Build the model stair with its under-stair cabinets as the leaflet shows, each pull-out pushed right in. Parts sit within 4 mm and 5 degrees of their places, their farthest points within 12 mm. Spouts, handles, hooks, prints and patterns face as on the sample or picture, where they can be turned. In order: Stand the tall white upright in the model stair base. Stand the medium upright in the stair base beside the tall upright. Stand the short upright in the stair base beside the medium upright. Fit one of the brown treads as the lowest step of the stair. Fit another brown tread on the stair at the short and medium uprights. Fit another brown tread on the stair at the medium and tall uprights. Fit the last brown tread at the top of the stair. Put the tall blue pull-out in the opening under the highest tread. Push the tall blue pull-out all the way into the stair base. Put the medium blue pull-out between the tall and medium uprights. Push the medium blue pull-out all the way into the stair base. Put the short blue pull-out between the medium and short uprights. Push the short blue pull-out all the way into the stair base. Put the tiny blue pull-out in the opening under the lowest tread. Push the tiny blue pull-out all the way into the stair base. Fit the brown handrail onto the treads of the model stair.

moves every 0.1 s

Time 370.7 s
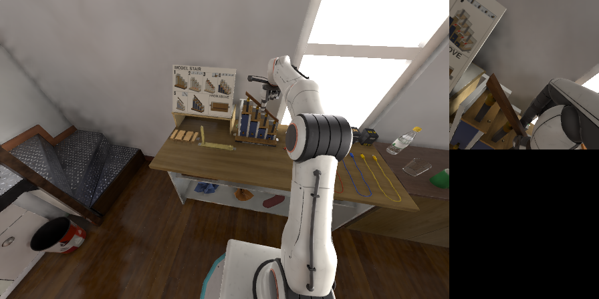C545 R553618453499600505521495598005t520547676i524583679m509564590r485561580l469559573e547555312

R501494498t501483500i498516499m500499507r500499506l500498505
R501489498t501482501i499517500m500498511r501495507l501497508
R501485498t500483500i499517500r501496506
R500477495t500488500i499514500m499501505r500498506l501500504
R499471490t500494500m499500504r500501505l501500502
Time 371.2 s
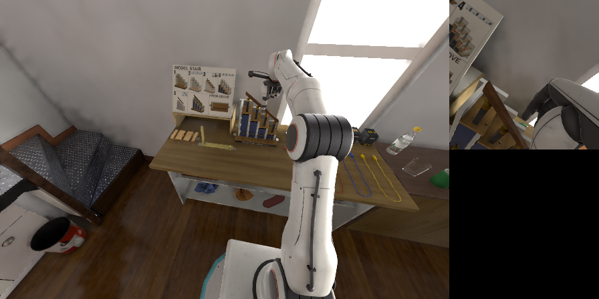C546 R554611452499600505521495598042t521523676i521609678m509562602r486557590l469556582e547555311

R499467479r500500503l501500502
R498466468m500499503r500500502
R498466461l500499501
R498468461l500499501
R498475468
